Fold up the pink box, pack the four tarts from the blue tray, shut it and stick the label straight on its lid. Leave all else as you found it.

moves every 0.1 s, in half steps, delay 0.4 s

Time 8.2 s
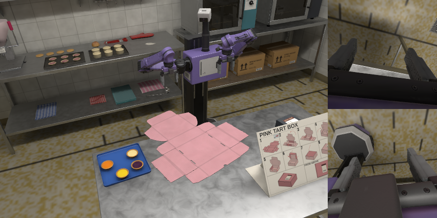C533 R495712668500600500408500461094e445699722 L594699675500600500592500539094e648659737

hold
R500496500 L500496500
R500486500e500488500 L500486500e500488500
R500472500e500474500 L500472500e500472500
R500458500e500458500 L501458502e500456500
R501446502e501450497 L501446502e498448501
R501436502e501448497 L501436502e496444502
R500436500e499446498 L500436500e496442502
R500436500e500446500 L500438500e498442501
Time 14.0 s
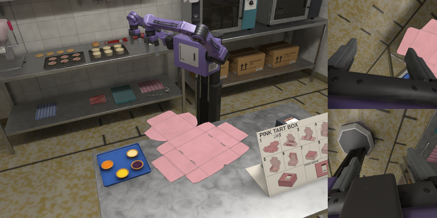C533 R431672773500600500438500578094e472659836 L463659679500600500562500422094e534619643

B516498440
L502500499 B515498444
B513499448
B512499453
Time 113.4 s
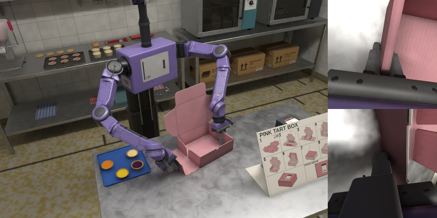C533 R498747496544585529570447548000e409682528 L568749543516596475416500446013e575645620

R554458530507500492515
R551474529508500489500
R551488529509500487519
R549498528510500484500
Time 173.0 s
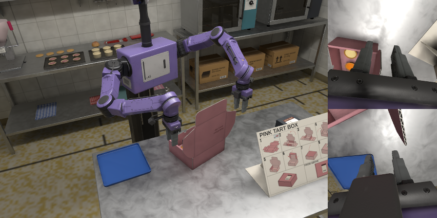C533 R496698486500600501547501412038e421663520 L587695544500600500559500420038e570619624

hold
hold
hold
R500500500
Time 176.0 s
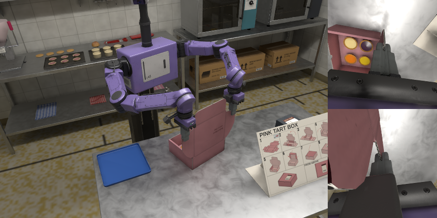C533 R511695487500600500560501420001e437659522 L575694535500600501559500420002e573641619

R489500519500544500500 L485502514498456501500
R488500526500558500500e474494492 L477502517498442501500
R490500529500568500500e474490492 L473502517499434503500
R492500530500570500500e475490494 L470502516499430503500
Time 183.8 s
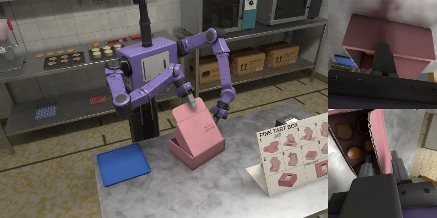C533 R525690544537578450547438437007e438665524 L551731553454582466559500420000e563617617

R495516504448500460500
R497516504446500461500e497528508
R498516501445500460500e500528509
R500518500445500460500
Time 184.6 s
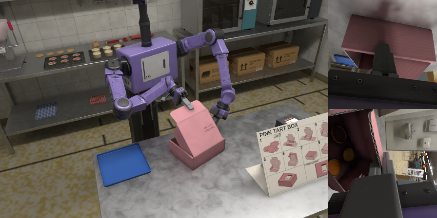C533 R523693546556534424520406473006e436671525 L551732553453581464560499420000e562617616

R505518491450500464500e542512522
R506522490470500479500e532506516
R506526490494500496510e521494508
R507532488517500512508
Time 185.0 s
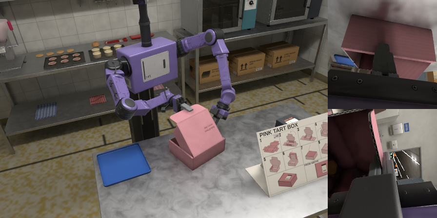C533 R523696547560494420496400505006e440673527 L551732553453581464560499420000e562617616

R511540486527500520519
R509540487534500526500
R509544487538500528512
R506546490539500530500
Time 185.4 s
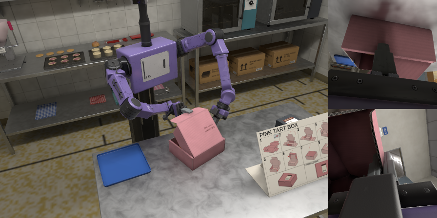C533 R523700546558476422485403519014e446674530 L551732553453581464560499420000e562617616

R504550494541500529506
R498554501541500531500
R494556507541500531504
R491554513541500531500
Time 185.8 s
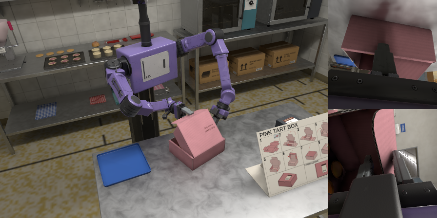C533 R524705545560497420498400503039e447671529 L551732553453581464560499420000e562617616

R488552517541500529500
R486550518541500529500
R486550518541500529500e490486494
R488550517539500530500e487488491
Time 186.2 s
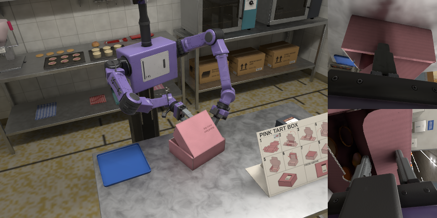C533 R523714547558524422514403480050e446666527 L551732553453581464560499420000e562617616

R491548513538500528500e488492494
R494546510534500526500
R495546509530502521500
R496544506520502515500
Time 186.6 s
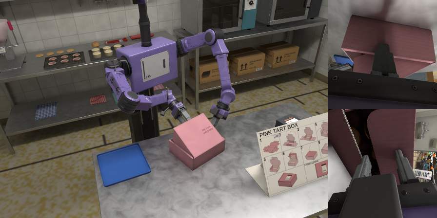C533 R519722551551552432531415458050e445663526 L551732553453581464560499420000e562618616

R497542504
R500532500
hold
hold
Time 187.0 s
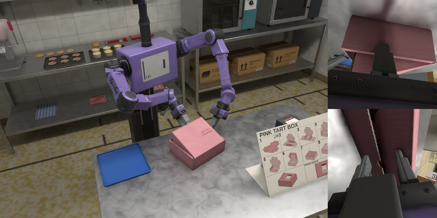C533 R518729554544568441540426446050e444662525 L551732553453581464560499420000e562617616

hold
hold
R493482508501500502460
R483458521501500502460e496492497
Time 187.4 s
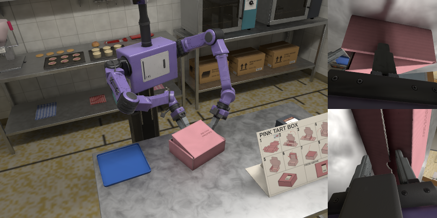C533 R517733555542570443542429443050e444664526 L551732553453581464560499420000e562617616

R480428523501500502468e492478493
R488408512500500500500e488466488
R509404487e488454488
R528420462e482454486 L500512500
R545456441e482472491 L500492500e478484491
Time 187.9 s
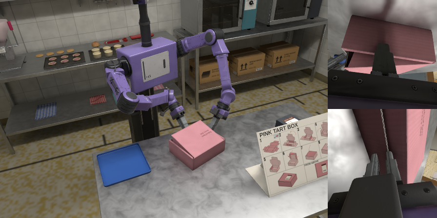C533 R516730557542571443542429443010e444663525 L551732553453581465560500420000e562617616

R550494432e484492494 L501470502e466466494
R537522447e490508498 L506450517e472450511
R518534472e496516500 L513442541
R506540493 L518438571e491436546
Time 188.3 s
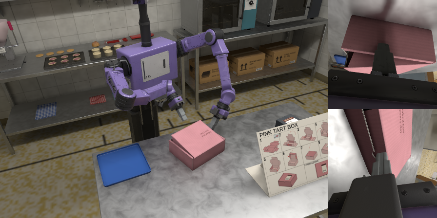C533 R515715556542571443542429443000e442657523 L551732553453581465560500420000e562617616

R503544501 L524436593e486430555
R504546500 L527440609
R501546497 L525448612
R501540497 L517460601e492450557
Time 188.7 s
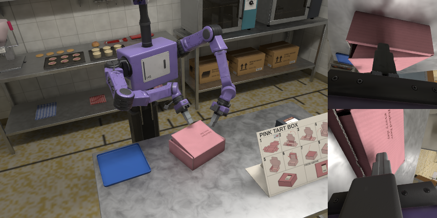C533 R522716547542571443542429443000e440656523 L552726556454582466560500420000e558610617

R499534498 L511472579e484464536
R500526500 L507486548e485480514
R499522498
R499520498 L501500506
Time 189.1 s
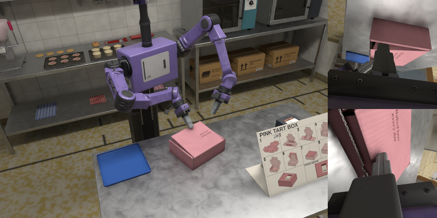C533 R523725547542571443542429443000e441661524 L557714575454582465560499420000e556596631

R497516495
R489488485
R475464470e456476481
R451460444e421466473
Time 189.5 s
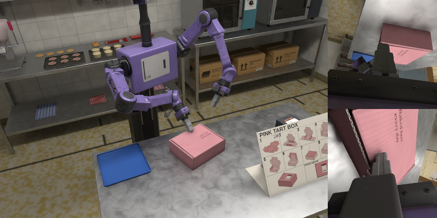C533 R523728547542570443542429443000e441662524 L558711583454582465560500420000e554594633

R430472423e392468474
R417488409e375468480
R414496408e373470489
R430510423e395486499
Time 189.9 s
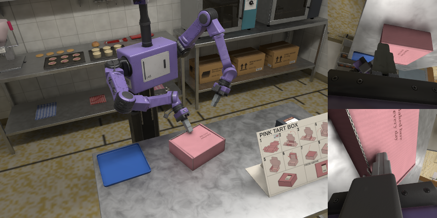C533 R521728545542571443542429443000e439661523 L558712584454582466560500420000e554594633

R449522444e428496503
R472524469
hold
hold
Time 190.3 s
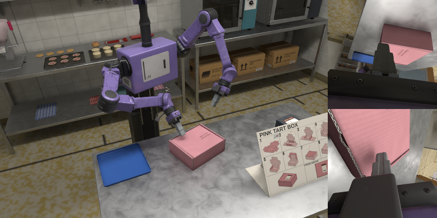C533 R507724529542571443542429443000e415654519 L558712583454582466560500420000e555594633

L500500500
hold
hold
R500506500
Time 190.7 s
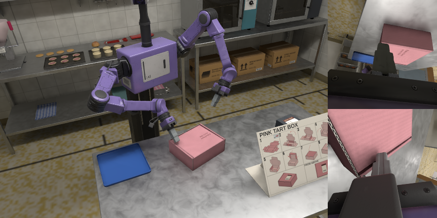C533 R502727523542571443542429443000e410655520 L558712583454582466560500420000e554594633

R500514500
R500520500
R500524500
R500530500
R498536501
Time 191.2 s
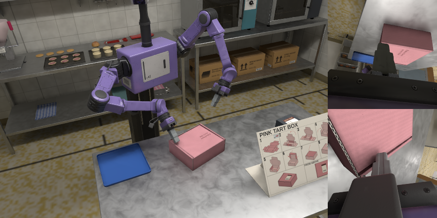C533 R502728523542571443542429443000e410655520 L558712583454582466560500420000e554594633

R497536499
hold
hold
hold
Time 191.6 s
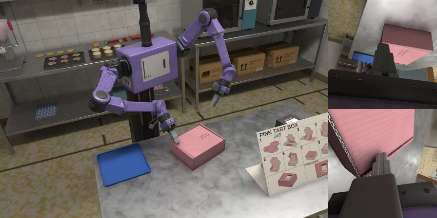C533 R502729523543569442541428445000e411656520 L557711584454582466560500420000e554594633

hold
hold
hold
L505502491
L504502489
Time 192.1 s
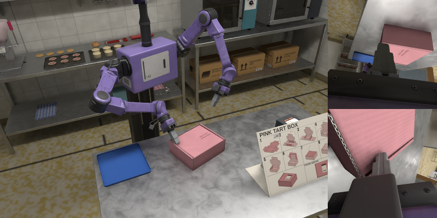C533 R502730524544568441541427446000e411657520 L558711584454582466560500420000e554594633

L504502489
hold
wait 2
R497494499
R507462506e499482498
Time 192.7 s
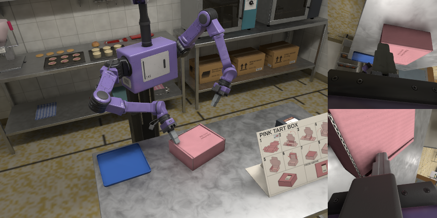C533 R502730524544568441541427445000e411657520 L558712583454582466560500420000e554594632

R537448527
R571450552
R596474576
R608490584e637518514
R611498585e636522526
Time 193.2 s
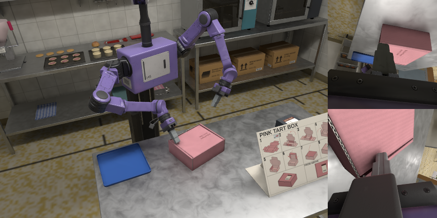C533 R503727524543570443542429444000e411656520 L558712582454582466560500420000e554594632

R610500583e631526537
R608500582e624524547
R603504582e618524557
R585518568e591526552
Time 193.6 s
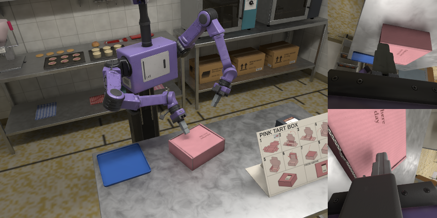C533 R519723536542571443542429443000e428655520 L558712583454582466560500420000e554594632

R561534549e563528543
R534536524
R513530509
R503526501
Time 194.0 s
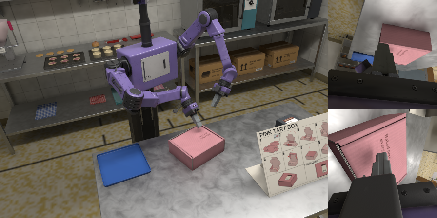C533 R537723550542571443542429443000e451660528 L558712582454582466560500420000e554594632

R497526499
R499530498
R499538498
R499538498
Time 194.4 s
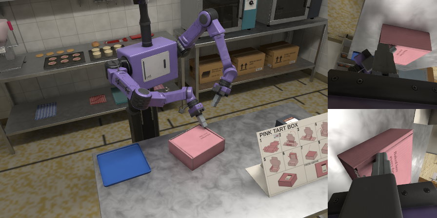C533 R543728554542571443542429443000e459664534 L558712582454582466560500420000e554594632

R499532498
R499510498512498507500e489500492
R496482497521496512500e474484477
R480452490533492513500e447466459
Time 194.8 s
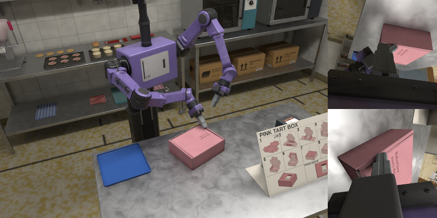C533 R543729555544568441540427445000e460664534 L557711583454582466560500420000e555594632

R457426479537490513500e421450445
R422430466540490510500e386452437
R395452457540490510500e362472444
R383474449538492511500e342482451
